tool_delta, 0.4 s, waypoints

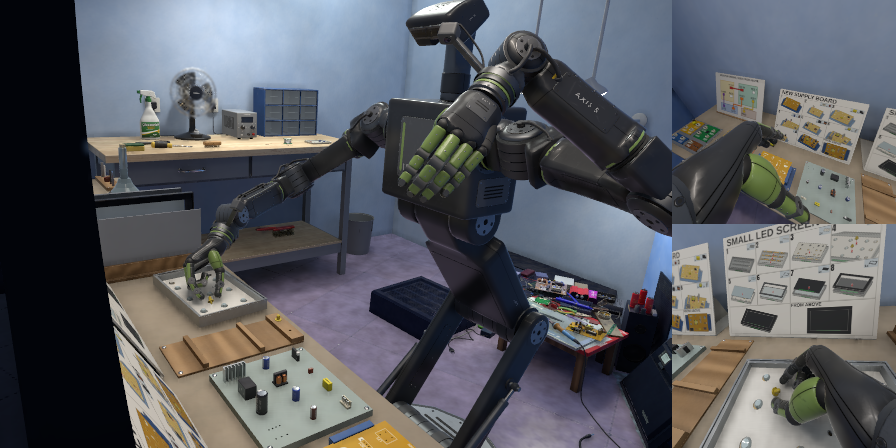R -258 483 1034, 35 71 -61, -86 -1 -50, 11, tips 15 29 125, 15 65 125, 6 44 74, -10 40 66, -21 39 60. L 114 126 684, -53 84 15, 25 -1 97, 96, tips 15 12 123, 21 -106 124, 4 -106 125, -13 -107 122, -28 -104 102. Base. Camera 513, 1 29 96, 100 -5 0

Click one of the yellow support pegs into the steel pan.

R500500505500500500501t500500500i499500500m500500500r500500500l500500500 L500500500 B500500500
